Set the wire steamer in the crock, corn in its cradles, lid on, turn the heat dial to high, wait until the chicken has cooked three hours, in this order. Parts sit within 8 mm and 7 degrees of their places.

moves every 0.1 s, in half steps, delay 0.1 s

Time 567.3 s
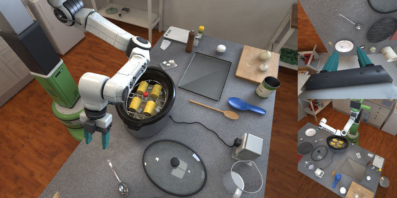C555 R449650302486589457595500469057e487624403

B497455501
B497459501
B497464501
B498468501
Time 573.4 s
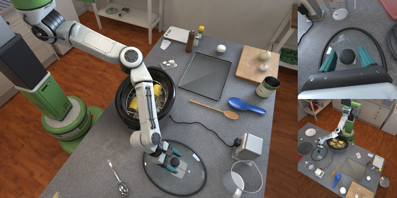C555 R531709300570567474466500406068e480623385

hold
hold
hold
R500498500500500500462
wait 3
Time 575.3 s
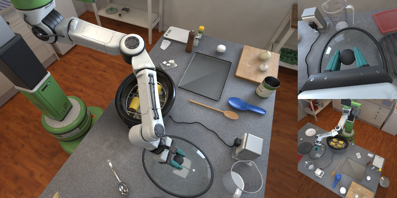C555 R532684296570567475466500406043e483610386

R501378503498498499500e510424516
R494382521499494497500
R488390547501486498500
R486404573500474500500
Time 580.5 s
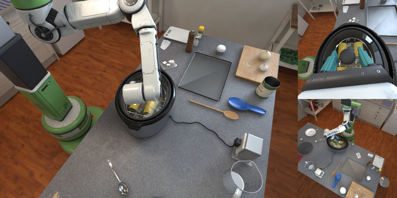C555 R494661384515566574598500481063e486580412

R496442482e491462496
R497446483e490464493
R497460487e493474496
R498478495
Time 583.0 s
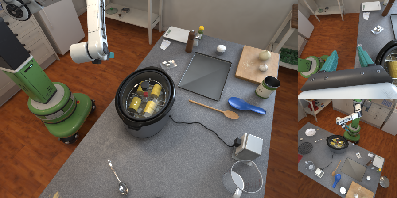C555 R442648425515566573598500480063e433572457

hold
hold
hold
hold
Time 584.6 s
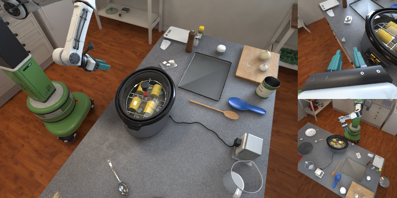C555 R440666420563566539560490420037e430574455

R501544471481546488500
R501546471477544488500
R502546470471540486500
R503548468467538486500
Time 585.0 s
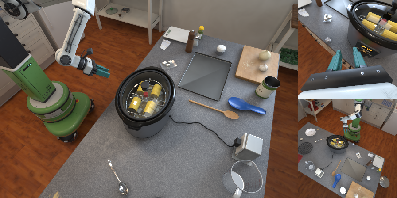C555 R441675415577563507529475408037e431578456

R503548468462534486500e511576550
R503546468458528486500e508600578
R504544470455520487500e501608588
R505542471453516488500e489610589
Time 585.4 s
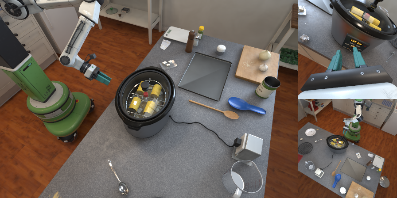C555 R441685408581552473503450413037e433593465

R509540473450512488500e478612585
R512538477449506490500e465618583
R513534478448502492500e456616574
R517534479449498495500
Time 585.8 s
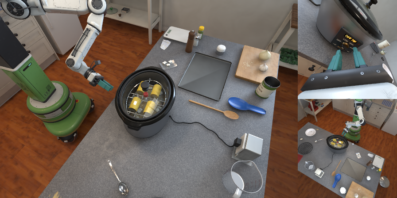C555 R442694402581533451492424436037e429616482

R521534481450496497500
R524532483453494499500
R525528486467494499500
R529524487480494499500
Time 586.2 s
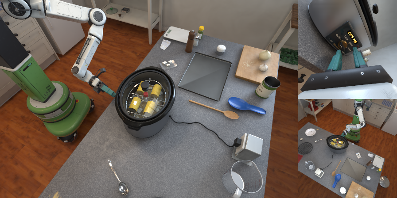C555 R446701397582512444491406467037e421636489

R531520487491498500500
R530516488
R519510494
hold
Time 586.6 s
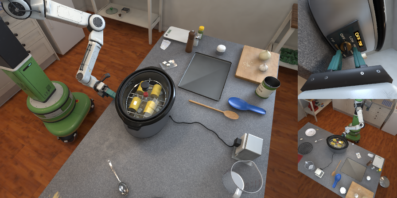C555 R452705394583507445491403475037e419642487

hold
R500498500
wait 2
R511500496
R520500492498500499464
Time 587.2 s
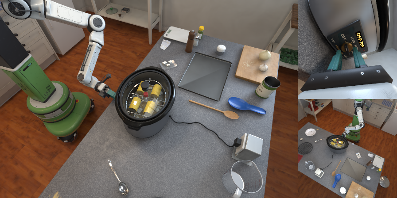C555 R453706394583507445492404475037e419642486

R517498493
hold
hold
hold
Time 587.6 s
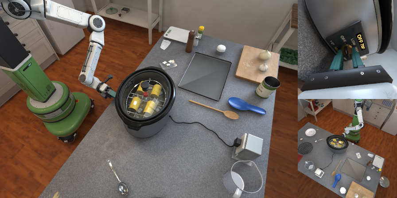C555 R456706393583506445491403476024e419642485

hold
hold
hold
R500498500502500501500
R500498500508500497500
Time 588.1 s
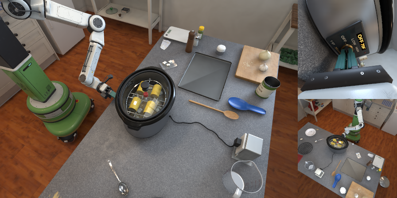C555 R456706393583506445491403476010e419642485

R500498500519500494500
R500498500532500489500e520474479
R500498500546500485500
R500498500554500482500
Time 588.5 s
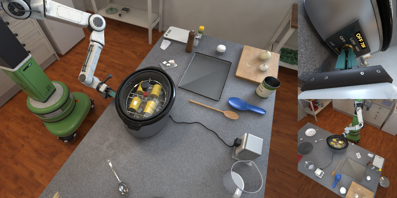C555 R456706393584510446488408464010e421639483

R500498500559500480500
R500498500562500479500e515478470
R500498500564500479500
R500498500564500479500
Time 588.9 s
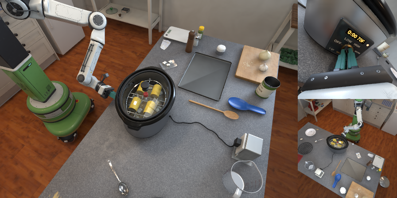C555 R456706393586519452476433430010e426633476

R500498500563500478500
R500498500562500479500e507488454
R500498500562500479500e502498465
R500498500563500478500
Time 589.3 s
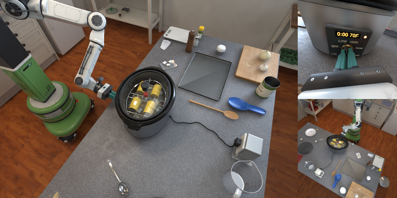C555 R456706393589525463469475408010e428628466

R500498500563500478500e498506463
R500498500557500479500e495514475
R500498500549500482500e494518486
R500498500538500486500
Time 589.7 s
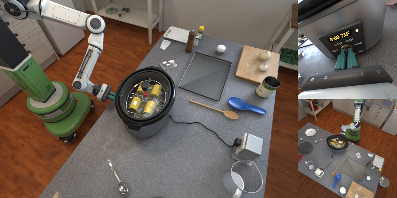C555 R456706393593526474468521407010e428629459

R500498500525500490524
R500498500513500496500
R500498500504500497500
hold
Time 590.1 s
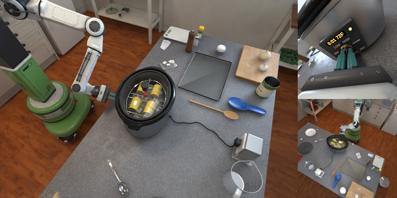C555 R456706393595524479471542414010e428629455

hold
hold
hold
hold
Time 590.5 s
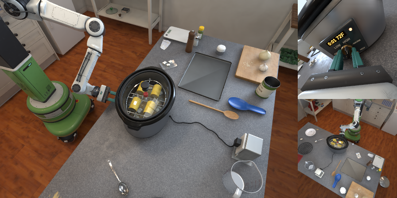C555 R456706393595523479471542414034e428629455

hold
hold
R482500504e497510510
R465500512499500502500e492524525
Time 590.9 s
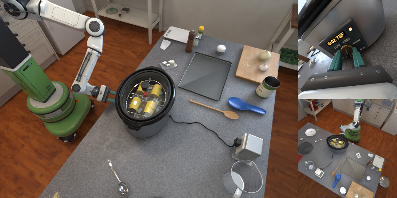C555 R456706393595523479471542414034e428630455

R449500517495498511500e491526545
R443496521488496519500e494516548
R438492521484494528500
R439488519482494531536
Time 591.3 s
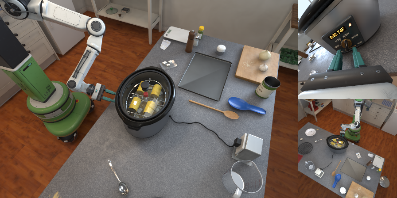C555 R446706396593530479469536412034e426634463

R442480518481494533500
R443470516481494533500
R448462514481494533500
R453460513482496531500
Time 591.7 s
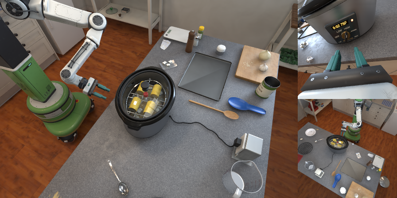C555 R434702400585548478467517407047e426632473

R466464510487496525500
R477472506491496518500
R490484502496498509500
hold
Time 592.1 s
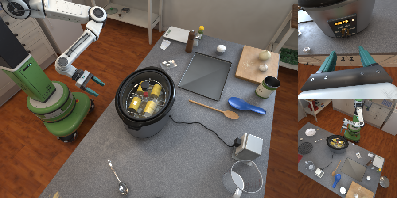C555 R426694402575561475468501405070e426629482

R500498500
hold
hold
hold
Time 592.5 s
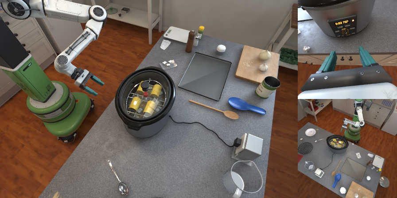C555 R426694402575562475468500405070e426629482

hold
hold
R500500500
hold
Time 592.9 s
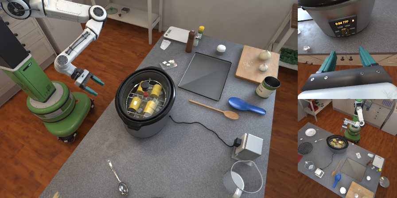C555 R426694402575562475468500405070e426629482

hold
hold
hold
hold
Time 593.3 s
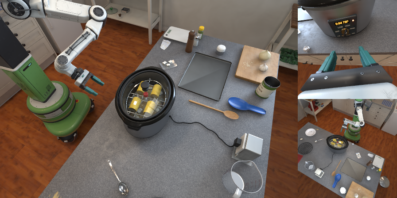C555 R426694402575562475468500405070e426629482

hold
hold
hold
hold
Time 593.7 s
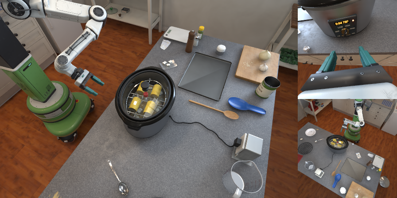C555 R426694402575562475468500405070e426629482

hold
hold
hold
hold
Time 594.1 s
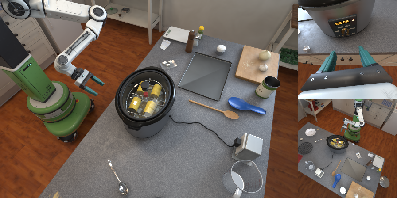C555 R426694402575562475468500405070e426629482

hold
hold
hold
hold
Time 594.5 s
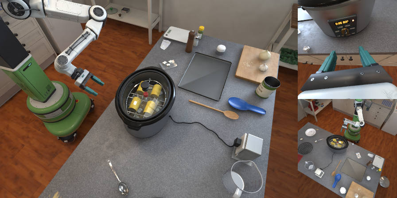C555 R426694402575562475468500405070e426629482

hold
hold
hold
hold
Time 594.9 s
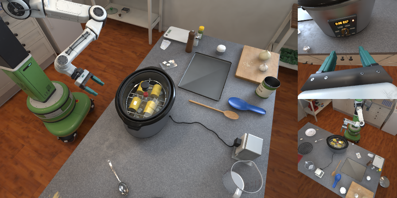C555 R426694402575562475468500405070e426629482

hold
hold
hold
hold
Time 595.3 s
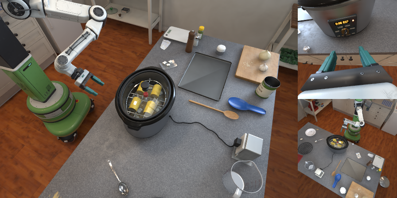C555 R426694402575562475468500405070e426629482

hold
hold
hold
hold
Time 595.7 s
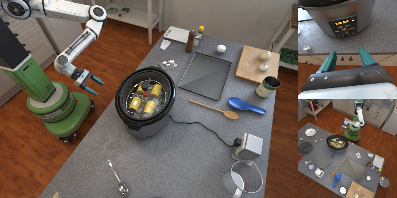C555 R426694402575562475468500405070e426629482

hold
hold
hold
hold
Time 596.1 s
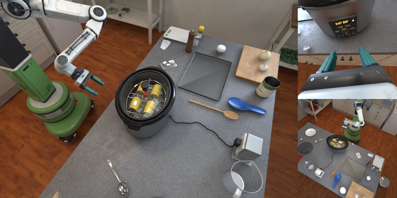C555 R426694402575562475468500405070e426629482

hold
hold
hold
hold
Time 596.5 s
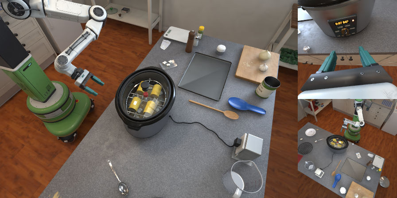C555 R426694402575562475468500405070e426629482

hold
hold
hold
hold
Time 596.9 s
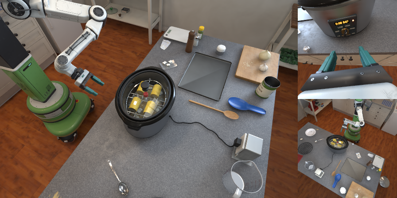C555 R426694402575562475468500405070e426629482

hold
hold
hold
hold
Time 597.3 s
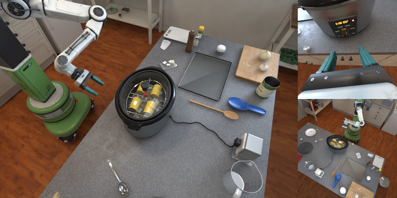C555 R426694402575562475468500405070e426629482

hold
hold
hold
hold
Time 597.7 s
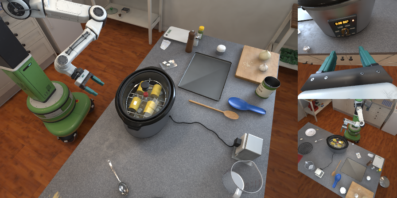C555 R426694402575562475468500405070e426629482

hold
hold
hold
hold
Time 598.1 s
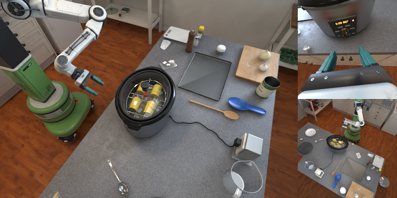C555 R426694402575562475468500405070e426629482

hold
hold
hold
hold
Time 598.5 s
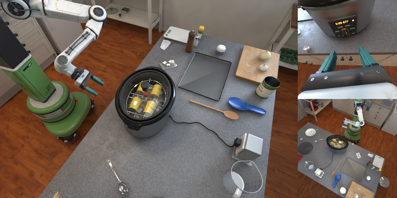C555 R426694402575562475468500405070e426629482

hold
hold
hold
hold
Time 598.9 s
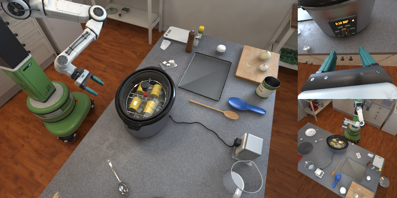C555 R426694402575562475468500405070e426629482

hold
hold
hold
hold
